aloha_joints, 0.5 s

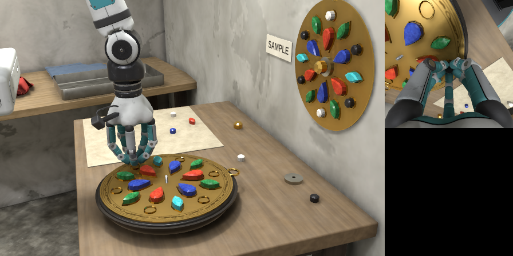R joints 16 26 137 1 17 -91, 394 -96 68, 0 0 -100, 27 96 0, 14, tips 0 -14 147, 15 -5 147, 9 13 147, -9 13 147, -14 -5 147. Torso joints 748. Base. Camera 258 -916 470, 30 88 -38, 94 -33 -3
[0.283, 0.448, 2.389, 0.010, 0.305, -1.595, 0.09, 0.000, -0.014, 0.147, 0.015, -0.005, 0.147, 0.009, 0.013, 0.147, -0.009, 0.013, 0.147, -0.014, -0.005, 0.147, 0.748, 0.000, 0.000, 0.000]

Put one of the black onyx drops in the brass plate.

[0.288, 0.463, 2.386, -0.016, 0.291, -1.576, 0.00, 0.000, -0.009, 0.144, 0.007, -0.002, 0.143, 0.004, 0.005, 0.143, -0.004, 0.006, 0.143, -0.007, -0.002, 0.143, 0.748, 0.000, 0.000, 0.000]
